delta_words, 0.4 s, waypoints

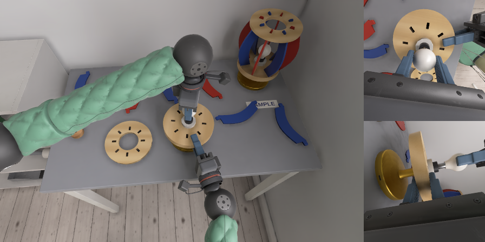R 41 610 285, -32 0 95, 0 -100 0, 22. L 24 523 346, 0 100 -1, -16 -1 -99, 44. Base. Camera 697, 0 86 51, 100 0 0

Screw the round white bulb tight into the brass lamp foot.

R down 1 tipaway 0 close 22 L down 4 tipaway 0 close 4 B500500500
